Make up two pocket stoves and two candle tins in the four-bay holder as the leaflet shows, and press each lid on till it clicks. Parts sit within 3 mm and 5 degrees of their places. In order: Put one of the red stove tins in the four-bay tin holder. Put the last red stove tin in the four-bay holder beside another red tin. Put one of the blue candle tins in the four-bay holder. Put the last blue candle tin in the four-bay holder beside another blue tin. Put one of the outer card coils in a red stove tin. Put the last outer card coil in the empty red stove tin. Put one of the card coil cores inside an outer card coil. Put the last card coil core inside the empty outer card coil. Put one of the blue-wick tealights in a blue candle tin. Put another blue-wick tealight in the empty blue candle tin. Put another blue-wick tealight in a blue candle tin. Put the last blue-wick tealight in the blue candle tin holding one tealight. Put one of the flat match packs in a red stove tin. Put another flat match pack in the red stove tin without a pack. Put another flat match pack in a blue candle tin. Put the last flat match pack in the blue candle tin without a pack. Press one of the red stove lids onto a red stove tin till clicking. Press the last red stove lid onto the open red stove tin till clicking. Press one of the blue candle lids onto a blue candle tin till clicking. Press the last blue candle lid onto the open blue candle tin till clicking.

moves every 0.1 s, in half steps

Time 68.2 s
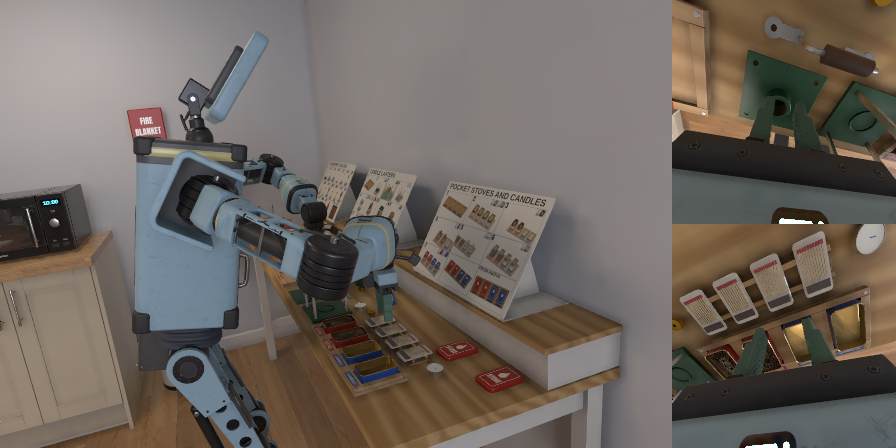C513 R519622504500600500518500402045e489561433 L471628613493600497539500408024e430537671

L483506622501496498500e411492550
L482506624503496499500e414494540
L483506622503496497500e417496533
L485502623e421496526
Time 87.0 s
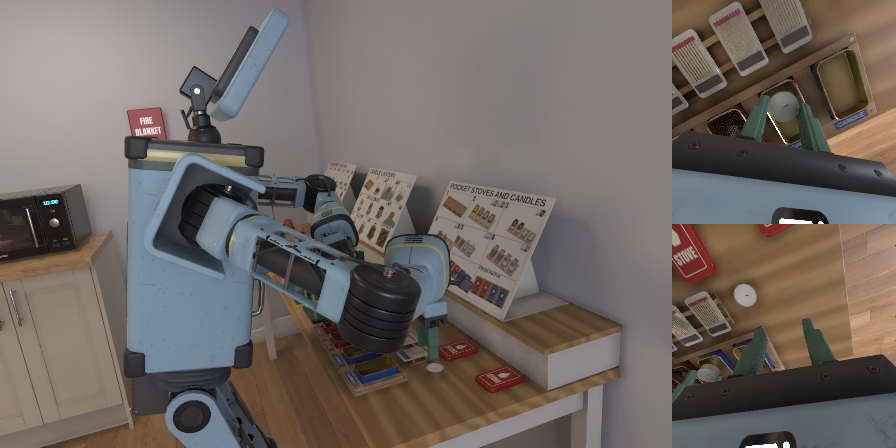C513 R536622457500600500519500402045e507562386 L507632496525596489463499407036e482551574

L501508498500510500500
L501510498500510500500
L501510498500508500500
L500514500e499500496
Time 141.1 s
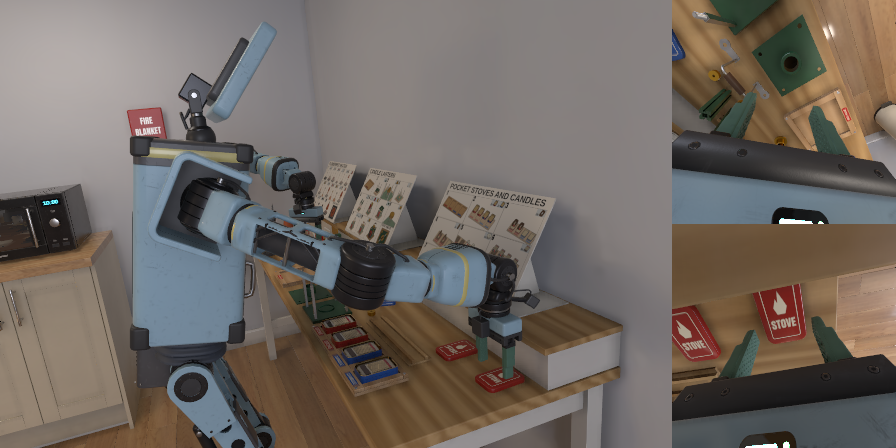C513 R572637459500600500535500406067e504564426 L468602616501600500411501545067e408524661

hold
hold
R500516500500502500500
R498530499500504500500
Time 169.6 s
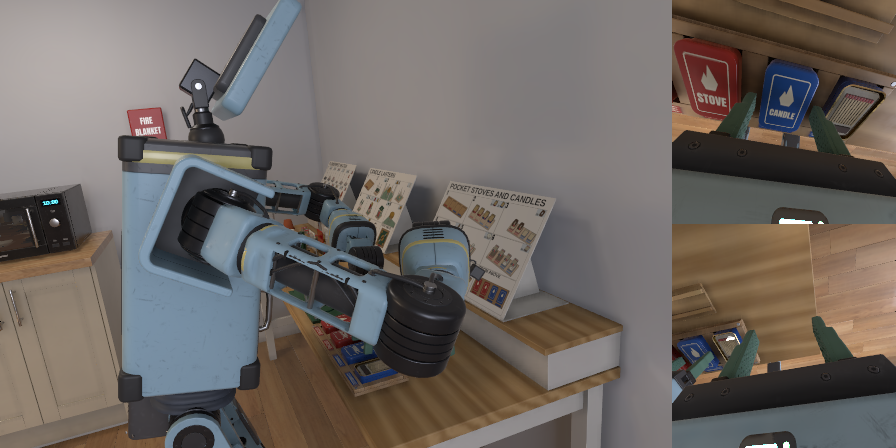C513 R539612446500600500532500405068e518562372 L502635496487599496533500406068e483555567

L527468586505464497500e475468565
L534482612505456497500e462476578
L536492618507452498500e455480574
L537500621507452498500e453486567
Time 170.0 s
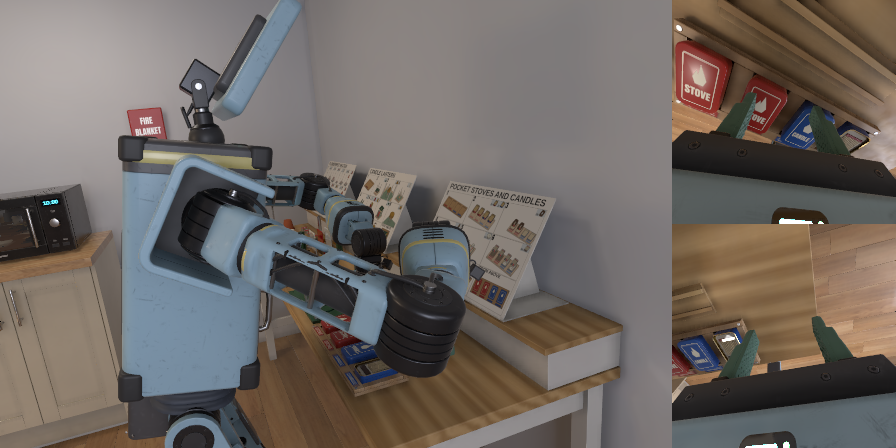C513 R539612446500600500532500405068e518562372 L508631518490599496560503420068e476550582

L539500622508452496500e453488561
L536504623505452497500e456492553
L538502623506452495500e458492545
L539500622506452495500e461492538
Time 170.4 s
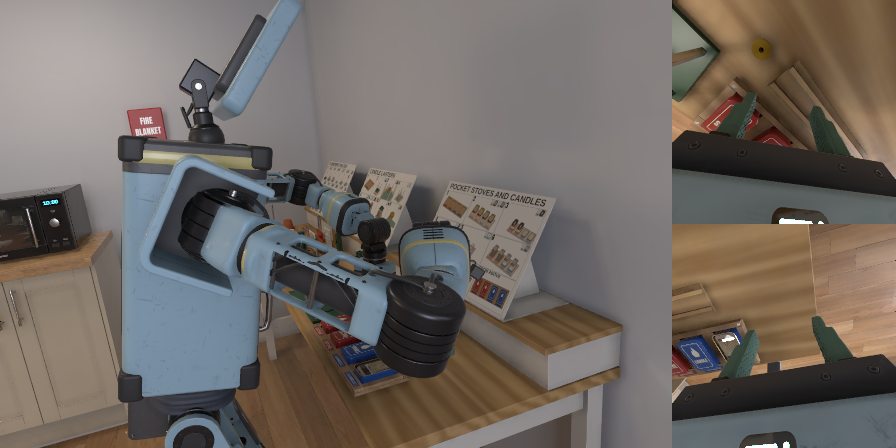C513 R539612446500600500532500405068e518562372 L516631544494600497585504447068e465547593

L537502621506452495500e465496531
L537504621504454495500e471498524
L536508617504454495500
L532516603503460497500
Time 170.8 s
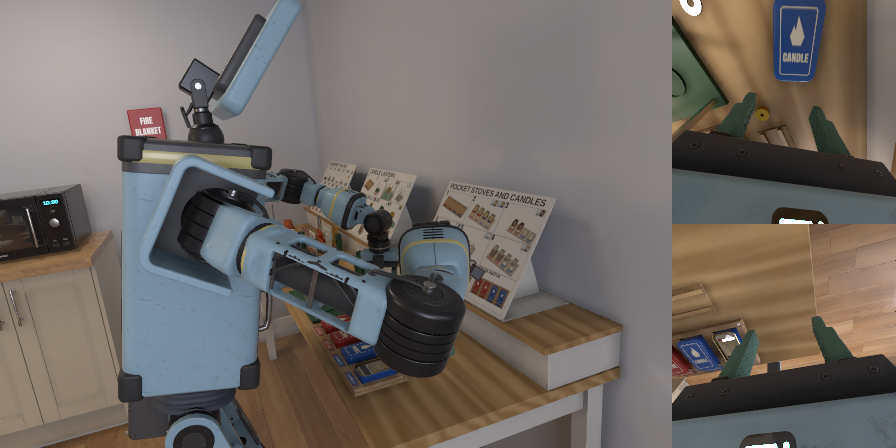C513 R539612446500600500532500405068e518562372 L524632570498600499598502480068e459547599

L524524581503468497500
L516526549503480497500
L508524521
L503516505500498500500
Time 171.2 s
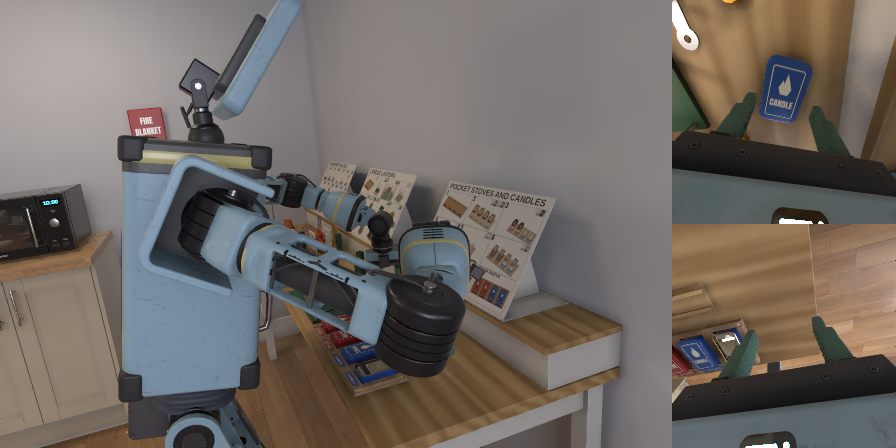C513 R539612446500600500532500405068e518562372 L527637583499600500600501496068e458550598

hold
hold
hold
L497508501501502498500
L497516503
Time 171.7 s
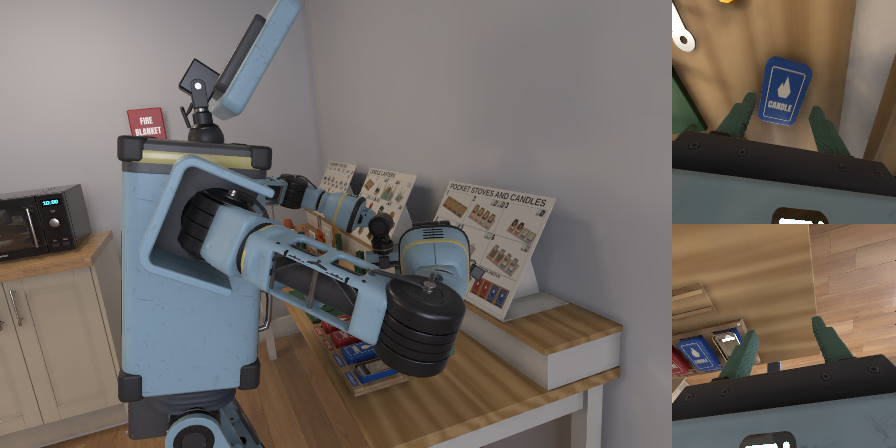C513 R539612446500600500532500405068e518562372 L527638583499600500600501496068e458551598

L495520503500502500500
L497518501500502500500
L500522500
L500524500
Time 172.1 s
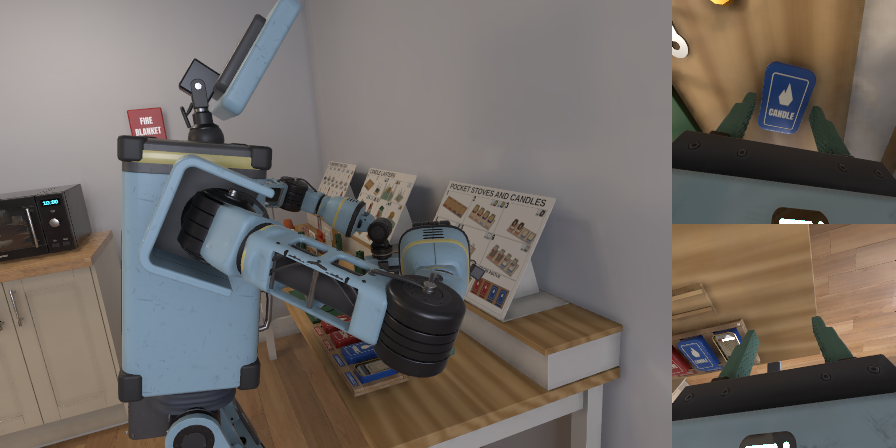C513 R539612446500600500532500405068e518562372 L527642583500600500600500495068e458553598

L500518500
L500508500
hold
L500502500500500500483
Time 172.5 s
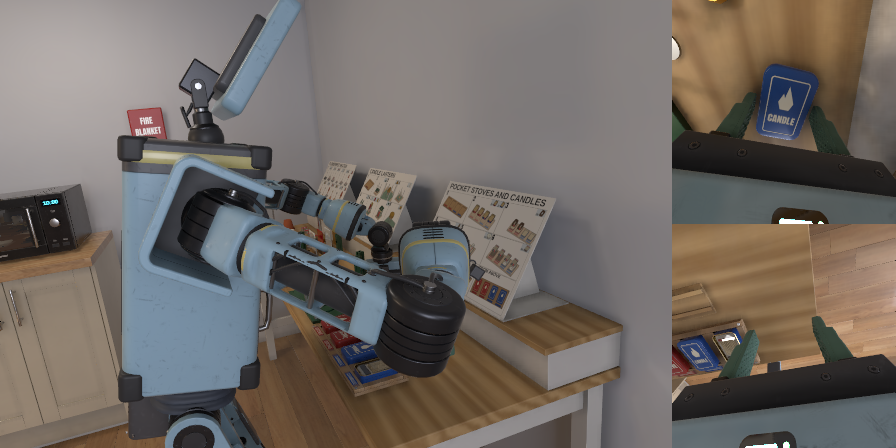C513 R539612446500600500532500405068e518562372 L527645583500600500600500495068e459555597

hold
L500500500
hold
hold
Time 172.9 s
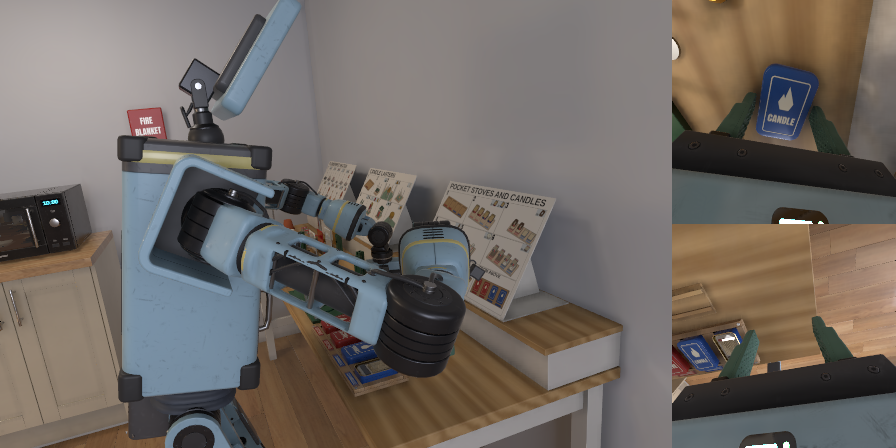C513 R539612446500600500532500405068e518562372 L527645583500600500600500495061e459555597

hold
hold
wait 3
L500480500e500482506
L501456498500502500500
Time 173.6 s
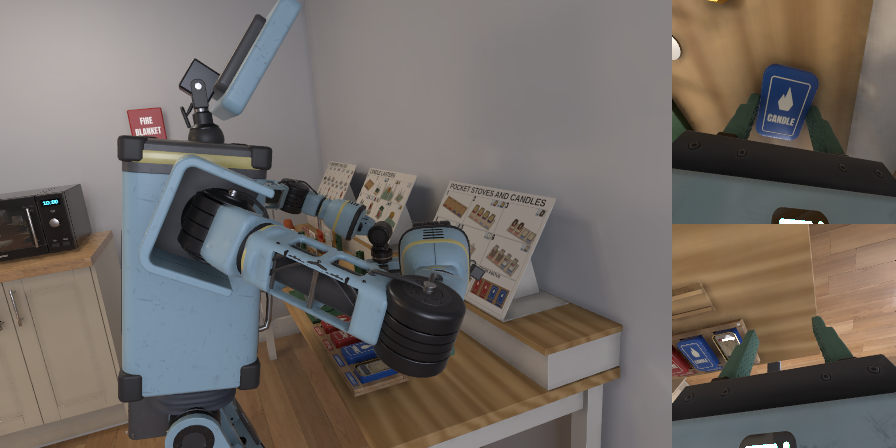C513 R539612446500600500532500405068e518562372 L527645583500600500600500495059e459554597

L499422496500510500500
L495404488500518500500
L490426444500528500500
L480468397499534502500e515478492
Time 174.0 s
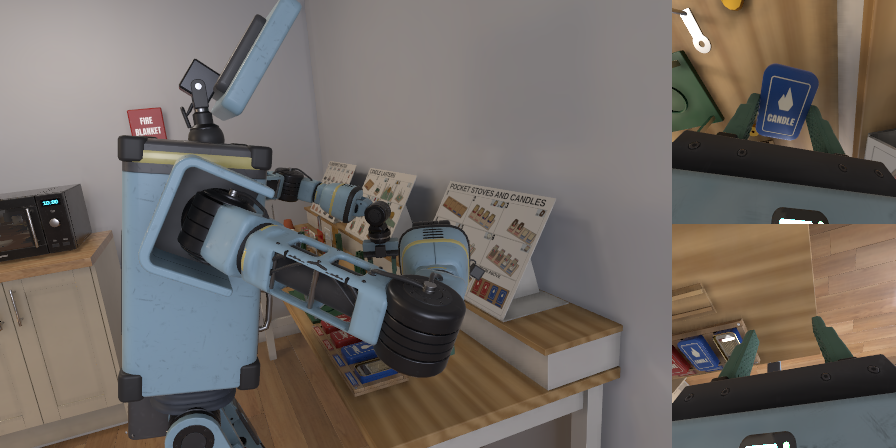C513 R539612446500600500532500405068e518562372 L526628581501600500599499485059e456545601

L476496373501538503500e529492480
L476502371500538500500e536500472
L476508371500538500500e541506465
L476506371498538499500e546508456
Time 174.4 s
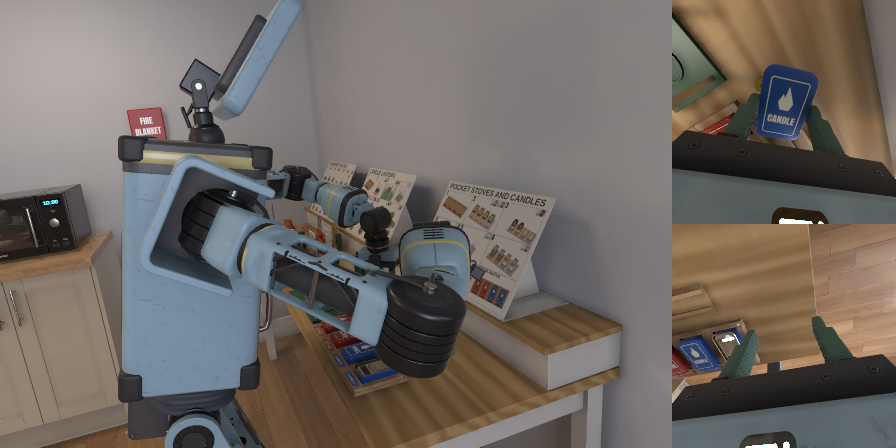C513 R539612446500600500532500405068e518562372 L521627551501600501589500455059e464544595

L476508371499538502500e550510449
L476506373500538500500e552510441
L476508373500538500500e552514435
L477506373498538499500e551514426
